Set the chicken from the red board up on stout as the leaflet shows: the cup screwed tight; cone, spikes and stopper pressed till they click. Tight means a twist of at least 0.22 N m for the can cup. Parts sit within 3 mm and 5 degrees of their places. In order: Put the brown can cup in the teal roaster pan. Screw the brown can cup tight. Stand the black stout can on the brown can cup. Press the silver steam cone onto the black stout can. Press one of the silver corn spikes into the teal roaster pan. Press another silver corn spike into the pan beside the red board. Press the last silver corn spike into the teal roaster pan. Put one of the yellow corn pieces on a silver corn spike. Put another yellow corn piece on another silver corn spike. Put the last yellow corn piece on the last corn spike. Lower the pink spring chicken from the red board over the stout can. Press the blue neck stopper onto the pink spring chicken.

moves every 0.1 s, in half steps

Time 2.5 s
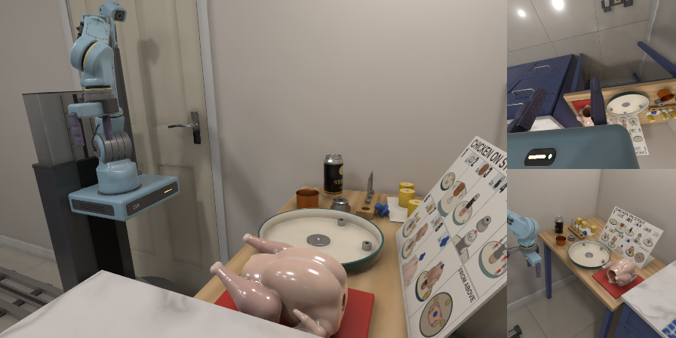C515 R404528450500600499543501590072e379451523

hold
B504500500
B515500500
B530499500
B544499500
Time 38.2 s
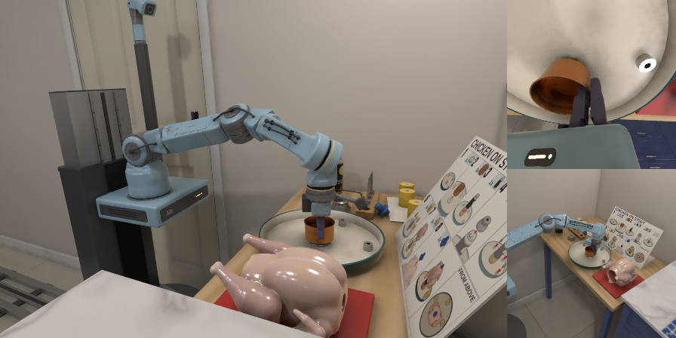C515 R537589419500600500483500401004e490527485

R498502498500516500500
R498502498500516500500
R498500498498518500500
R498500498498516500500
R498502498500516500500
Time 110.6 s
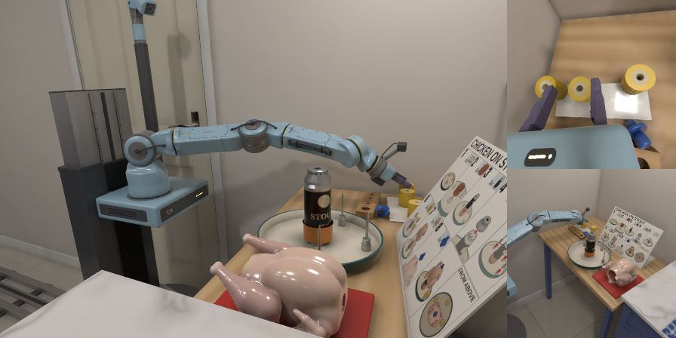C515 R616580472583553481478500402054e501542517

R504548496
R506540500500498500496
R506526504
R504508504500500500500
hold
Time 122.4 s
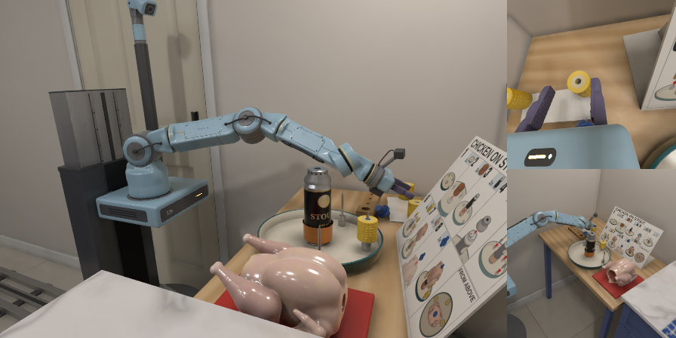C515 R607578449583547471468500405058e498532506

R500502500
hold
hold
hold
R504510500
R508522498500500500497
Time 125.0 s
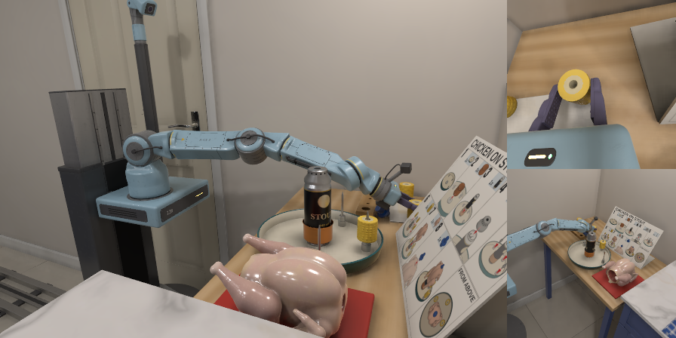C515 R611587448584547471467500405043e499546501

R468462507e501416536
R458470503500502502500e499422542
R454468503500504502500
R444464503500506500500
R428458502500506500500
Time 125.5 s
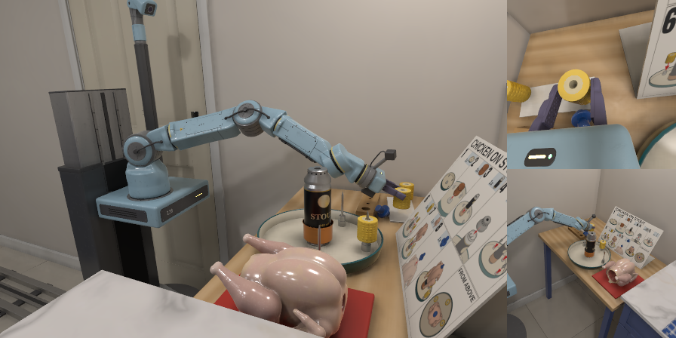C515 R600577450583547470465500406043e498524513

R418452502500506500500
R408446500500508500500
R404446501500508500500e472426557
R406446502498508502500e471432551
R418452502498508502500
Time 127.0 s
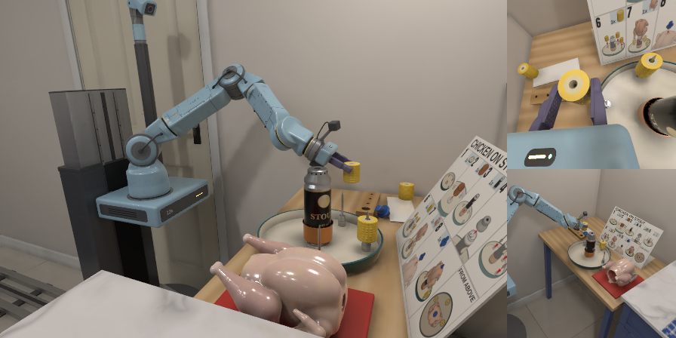C515 R565558451580547461456500410043e487496532

R488504490
R477508477
R471512471
R469516471
R479520479
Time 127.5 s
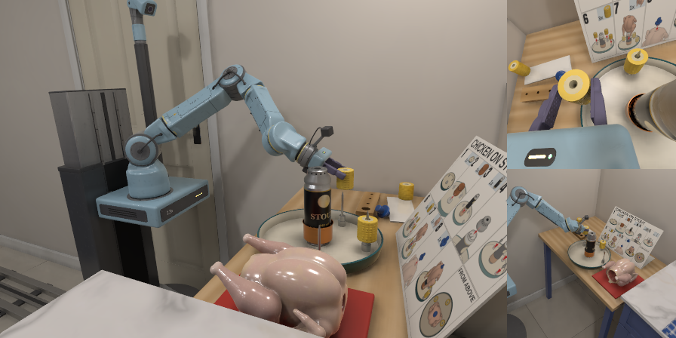C515 R558561445580547461456500410043e487497529

R490524492
R498534498
R500538500
R500542500
R502544500498500498500
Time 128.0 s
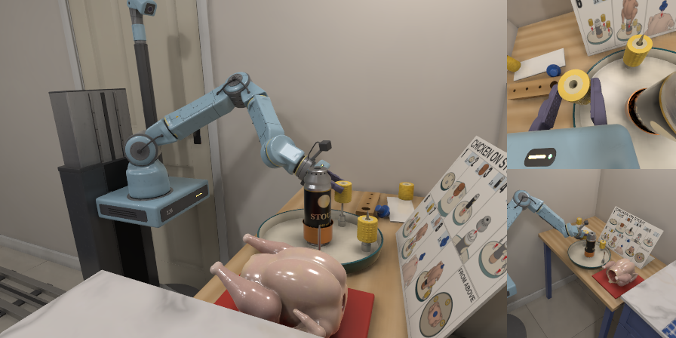C515 R558571444580547462456500410043e491503529

R502544498
R502542498
R502538498
R502530498e512532504
R502518498
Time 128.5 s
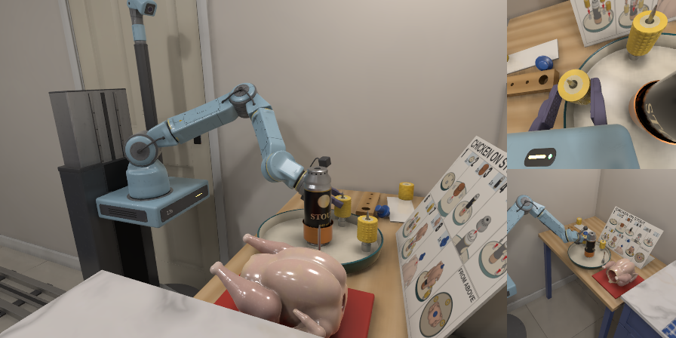C515 R558581444580546462457500410043e495512529

R502506498
hold
hold
R500500500500500500500
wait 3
R500500500500500500510
R500500500500500500505
hold
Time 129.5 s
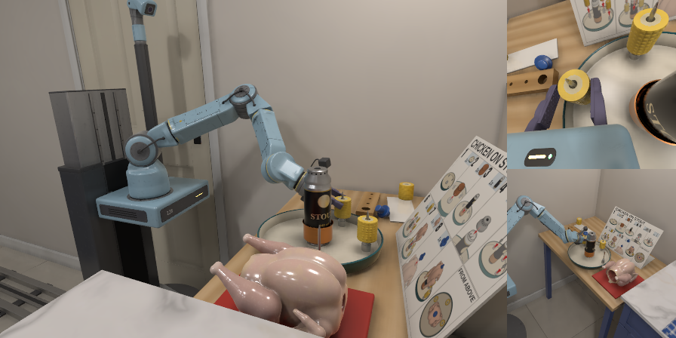C515 R558581444580546462457500410049e495513529

hold
R500500498500500500507
R498500494
R496494492
R490474500
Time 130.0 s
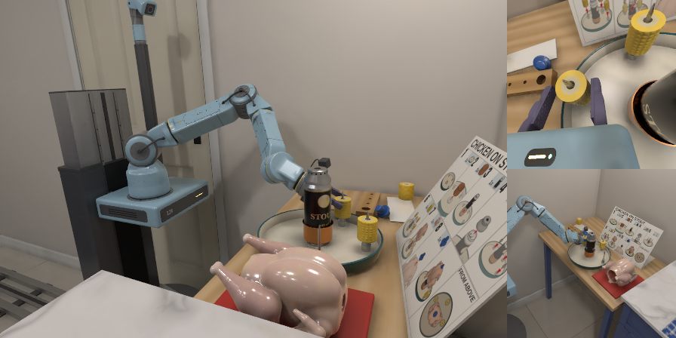C515 R557580443580546462457500410055e495513528

R490452512
R501436528500496500500
R529440543498492498500
R571464558498488496500
R602492567498484496503e509522520
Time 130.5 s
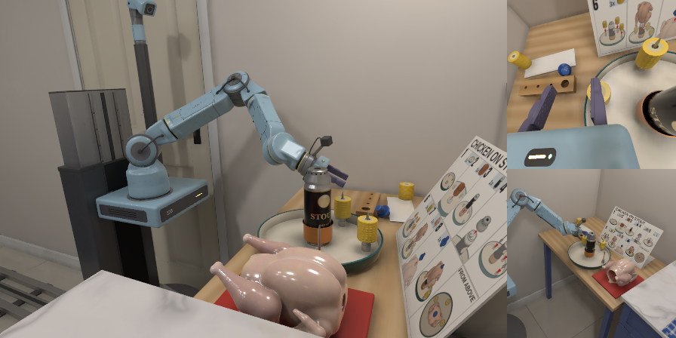C515 R563567452583544466462500408055e490503533

R610500569498482494503e516536514
R612500571498480494500e518540506
R612500571498482494500
R614502571498482494500
R612504571500478494500
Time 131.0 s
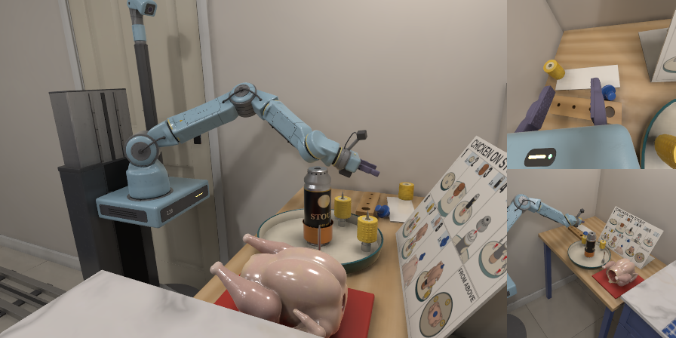C515 R594567471590540480478500402058e495513534

R604510565500478494500
R596524561500482494500
R585538554500484494500e521586467
R555542535500488496500e517578474
R530540519500492496500
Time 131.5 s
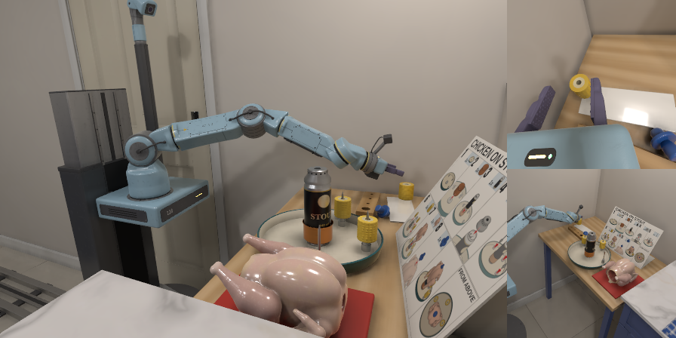C515 R618574486593535494493500400058e500532525

R514526508500494498500
R506516502
hold
hold
R500500500
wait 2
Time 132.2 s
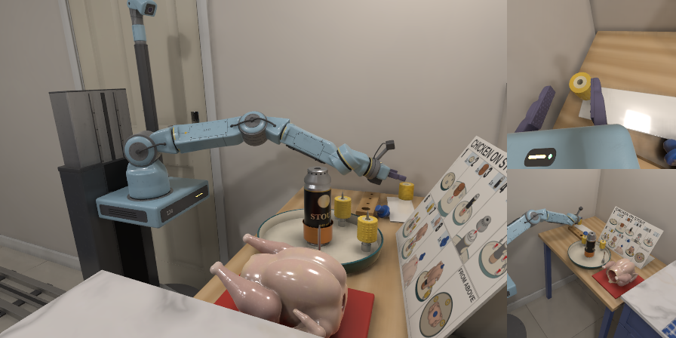C515 R619577487594535496496500400058e501537523

R506512498
R512522498500500500497
R518534498
R522538501500500500497
R522538501
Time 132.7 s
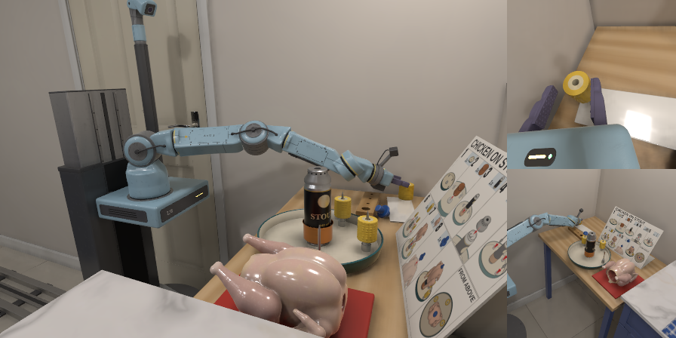C515 R623584487594535496496500400054e501546517

R516526500500500498496
R508512504
R502504506
hold
hold
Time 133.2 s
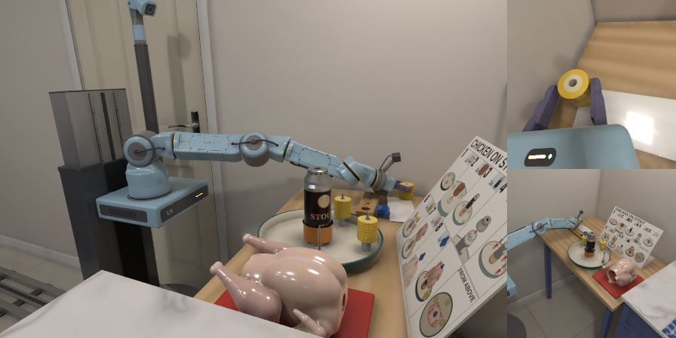C515 R625587488594534496496500400050e501553513

hold
R500500500500500500490
hold
hold
R500500500500500500495
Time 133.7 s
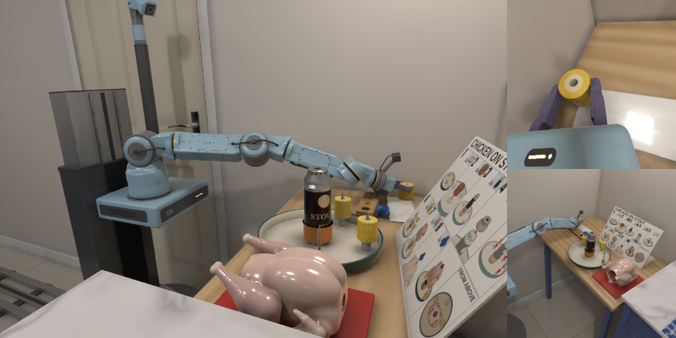C515 R625587488594534496496500400043e501553513

hold
hold
R492480500
R484456502
R484420502500502500500
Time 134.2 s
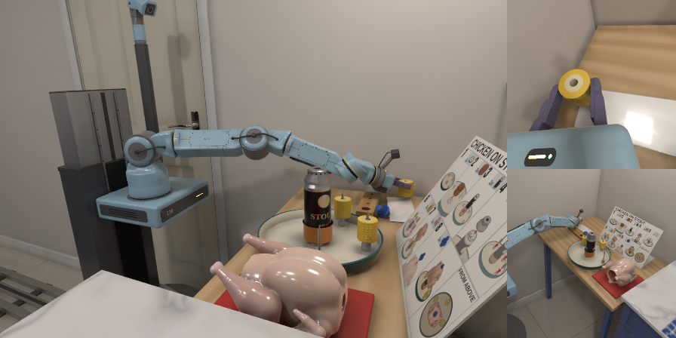C515 R624583488594534496496500400043e501545517

R486400496500504502500
R488380492500506500500e489410522
R488376494500506500500e487420520
R490376494500506500500
R490376490500508500500
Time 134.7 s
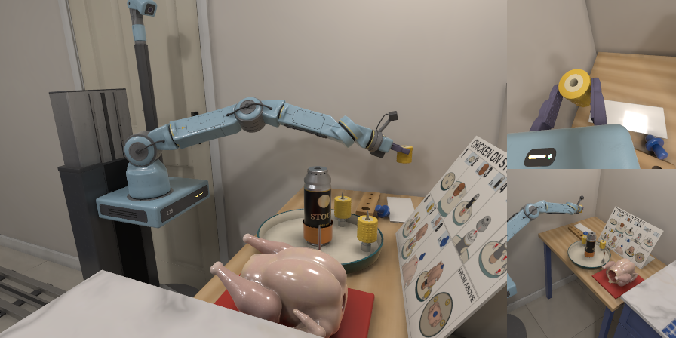C515 R620552487594534492491500400043e498522522

R488372488500508500500
R482380486500506500500
R463390473500506500500e476434511
R441406456500508500500e464418515
R419436442500508500500e452406511
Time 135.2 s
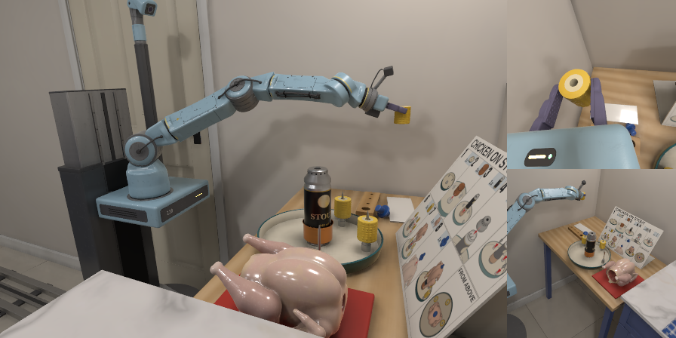C515 R611521480593534485485500401043e491504524

R408470434500506500500e448408505
R402490431500506500500e448420499
R396498427500508500500e450430495
R396502425500508500500e452442489
R398502425500506502500e456452485
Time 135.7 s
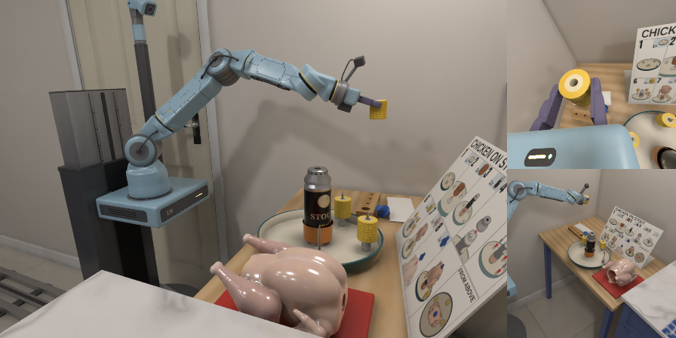C515 R584516461592534480478500402043e477483524

R398502425500506502500e460458481
R396500423500506500500e461460477
R396500423500506500500e463466473
R396502425500506500500
R396502425500506500500
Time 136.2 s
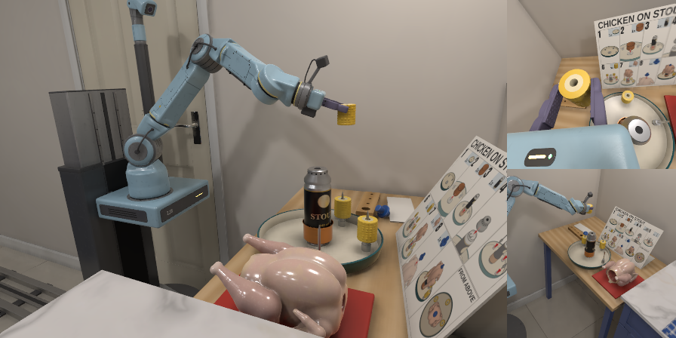C515 R556517441591534475473500404043e466472517

R396500423500508500500
R396502425500508500500
R400508429502506500500
R404530431502506500500e487500460
R412556436500508500500
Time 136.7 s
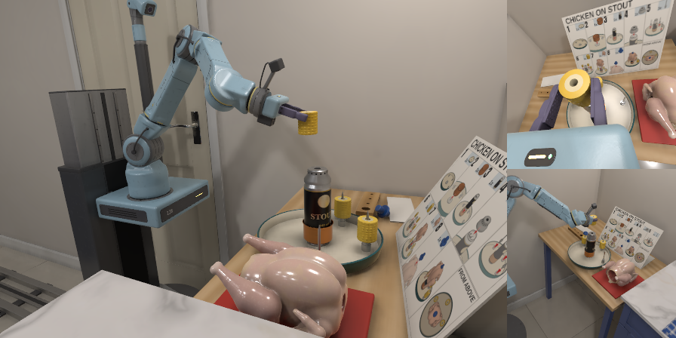C515 R527519421589534469467501406043e458468507

R437586452498508502500
R457606467500508500500
R475620477500506500500
R493618480500506500500
R527592473
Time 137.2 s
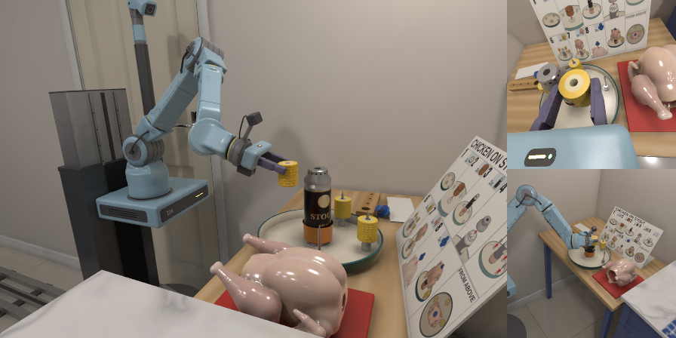C515 R517548412587534463461500408043e468480495

R561566466e557574475
R567536470500502500500
R557516477
R534502485
R518498492
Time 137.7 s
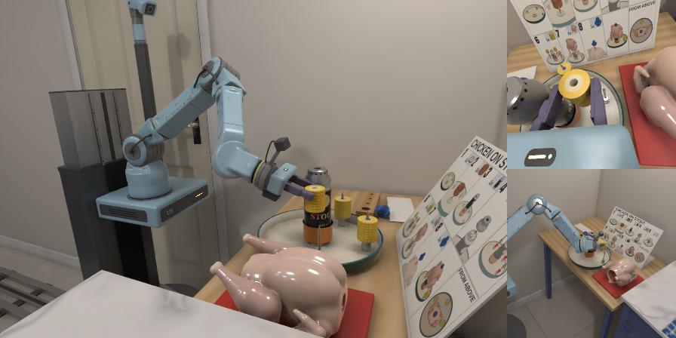C515 R531558405586534462460500408043e477494490

hold
hold
hold
R500500500
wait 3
R498504484
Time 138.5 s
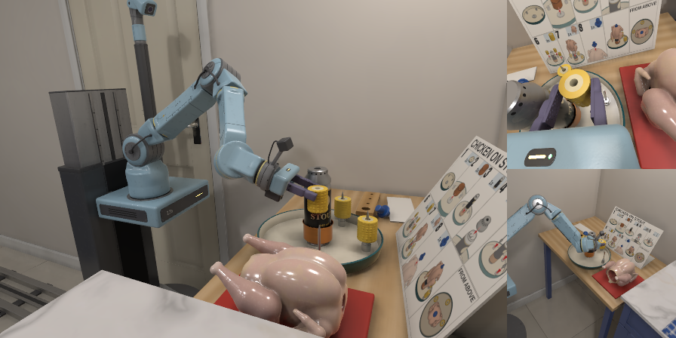C515 R532558404586534462460500408043e478494490

R497508468500500502500
R495512458
R495512460502500502500
R497518474
R498524490
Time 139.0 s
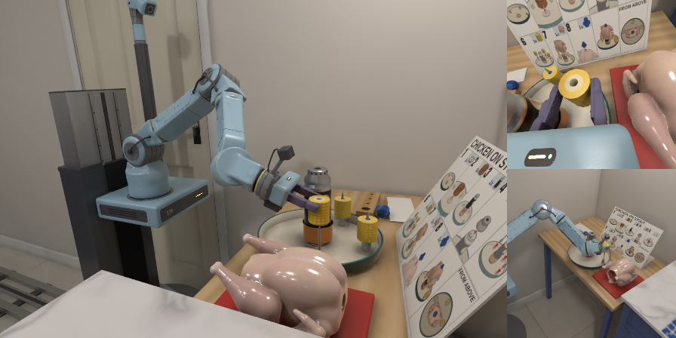C515 R530561395585536462460500409043e477499482

R500532500
R500538500
R500540500
R500544500e514532494
R498542500
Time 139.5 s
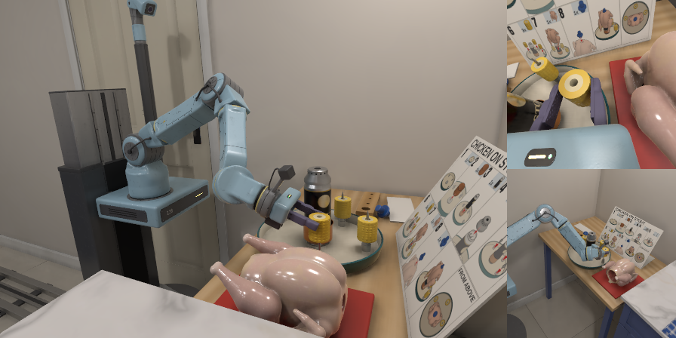C515 R531571395586536462460501408043e480506480

R500542500
R498536500
R500530500
R500518500
hold
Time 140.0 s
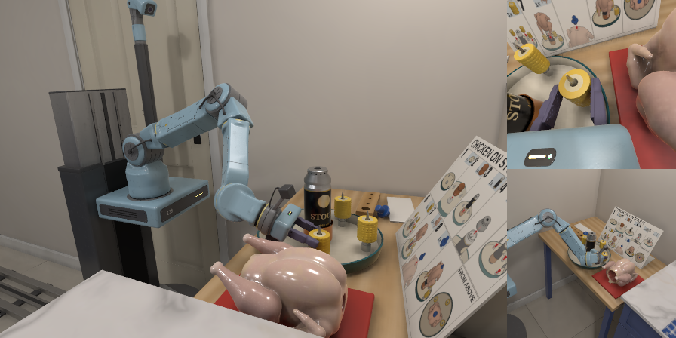C515 R531580395586536462460500408043e482512478

hold
R498500500500500500510
R498500500500500500506
hold
hold
R500500498500500500507
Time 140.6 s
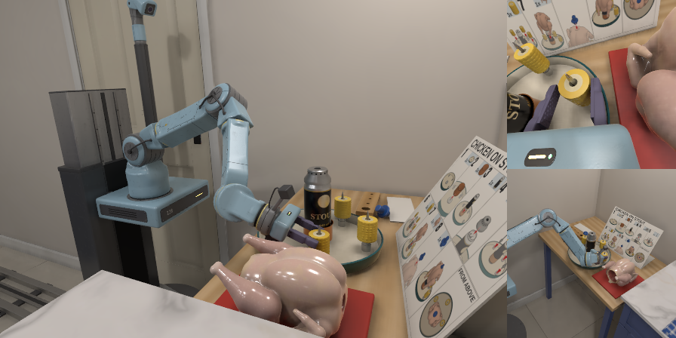C515 R530580395586535462460501409049e482512478

R498500494
R492490496
R486468502
R476446505502498506500
R464434501506496514500e476440515
